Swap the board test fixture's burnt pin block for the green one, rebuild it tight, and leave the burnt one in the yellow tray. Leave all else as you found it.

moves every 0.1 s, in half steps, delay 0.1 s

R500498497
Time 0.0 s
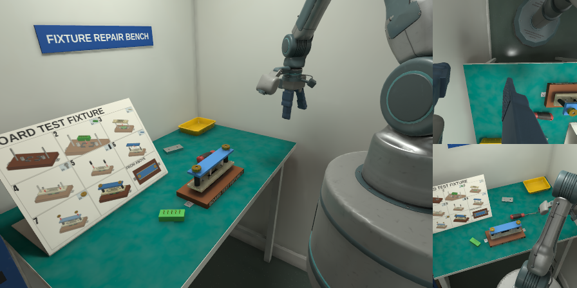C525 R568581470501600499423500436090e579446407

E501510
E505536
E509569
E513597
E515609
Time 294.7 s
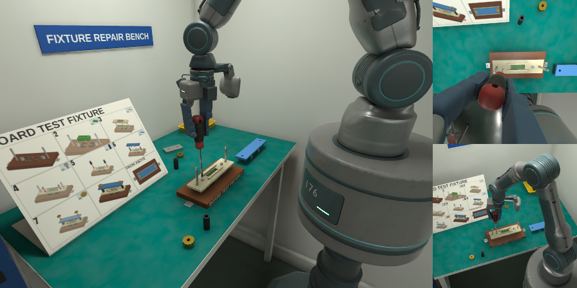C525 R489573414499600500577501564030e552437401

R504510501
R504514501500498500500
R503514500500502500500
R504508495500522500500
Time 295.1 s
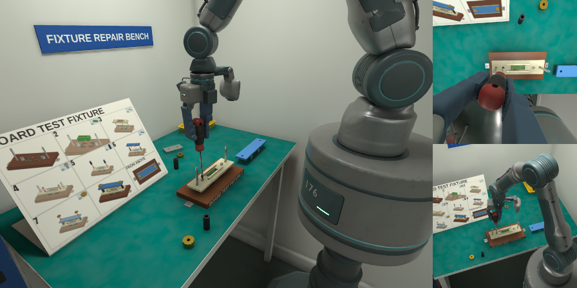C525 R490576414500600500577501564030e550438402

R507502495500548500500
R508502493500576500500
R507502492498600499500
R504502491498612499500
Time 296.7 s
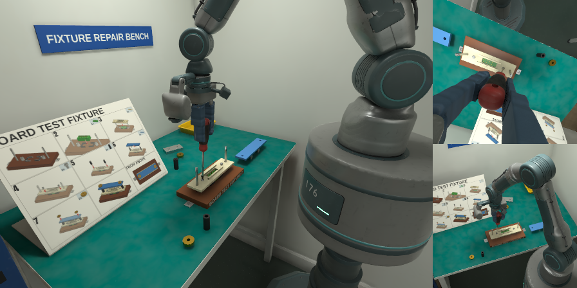C525 R488576411501600500437501423030e548439400

R498502504500614500500
R501502506500614500500
R502502505500614500500
R502502507500612500500
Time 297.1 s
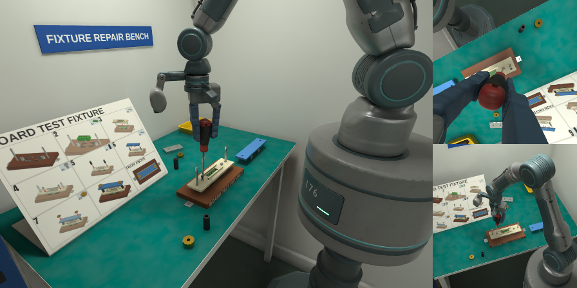C525 R487576412501600499400501493030e548439401

R504502506502612500500
R505502503502614500500
R506502504502610499500
R505502501502590499500
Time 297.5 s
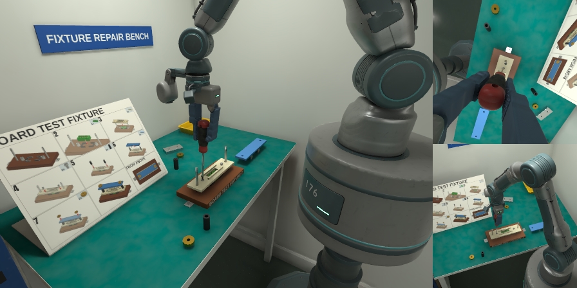C525 R487576413500600499426500567030e548439402

R506502500500566500500
R506502499500538500500
hold
hold
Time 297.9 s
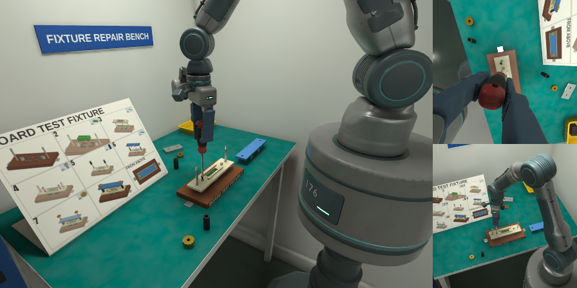C525 R487576414500600499450500587030e548439402

hold
R504494498
R502486497501496498500
R503484495503478499500
R501490494502454501500
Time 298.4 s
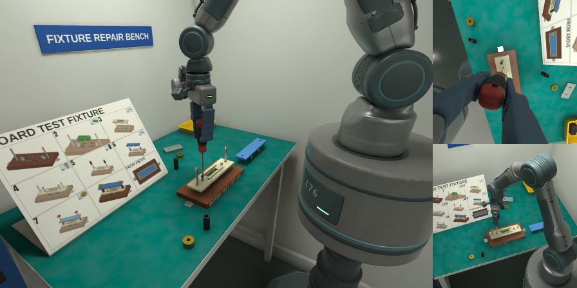C525 R487574413500600500445500583030e549439401

R501496491499424502500
R501496493500400500500
R502496493500390500500
R505496492501390502500
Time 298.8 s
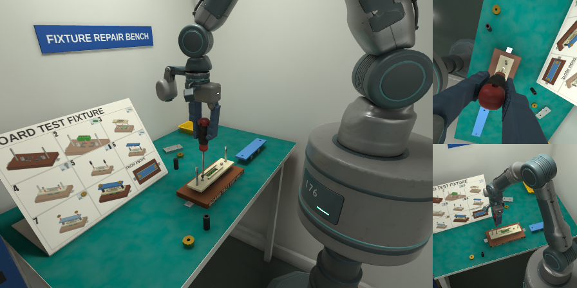C525 R487574412500600500405500532030e549438401

R506496494501390502500
R507494495500388500500
R506494496500388500500
R507496498500388500500
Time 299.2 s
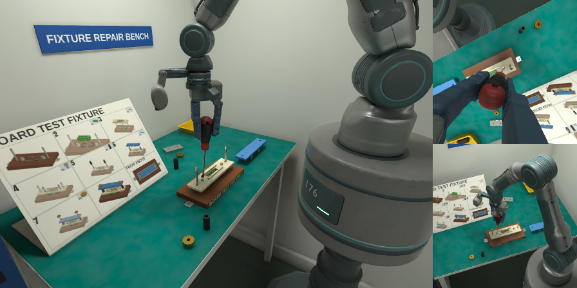C525 R488574411500600500411500454030e550438400

R508496497500388500500
R508496499500388500500
R508496501500390500500
R509496500500390500500
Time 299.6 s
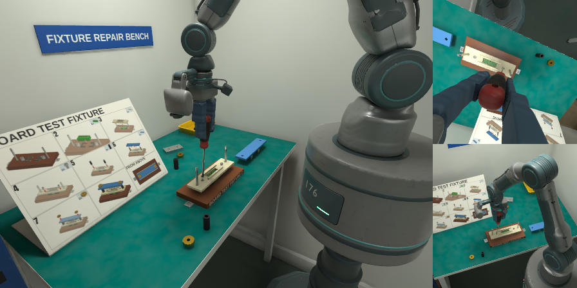C525 R489574411500600500472500404030e551437400

R509496502500388500500
R506496503502388500500
R505496505502388500500
R505496504502388501500
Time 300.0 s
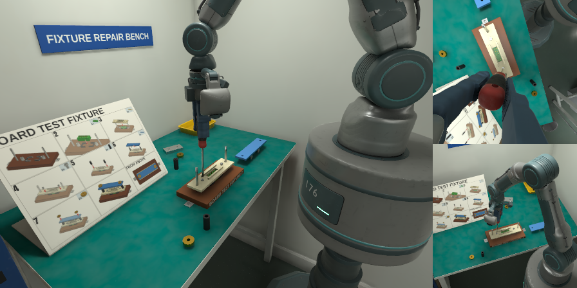C525 R490573412500600500551500414030e552437400

R505496503502388501500
R502496504501388501500
R501496504500388500500
R500496504502388499500
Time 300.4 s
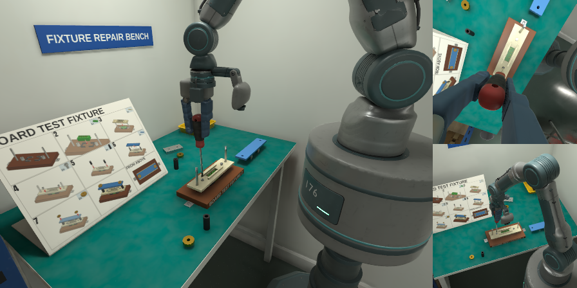C525 R490573413500600500598500478030e552437401

R501496504502388501500
R500496502502392502500
R500496500500410500500
R500496500500434500500
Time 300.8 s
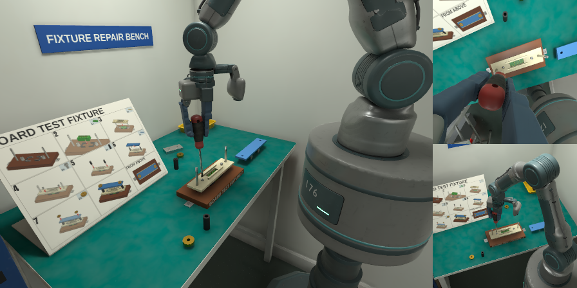C525 R490573414500600500586500551030e552437401

R503496499502464501500
R503496500
hold
hold
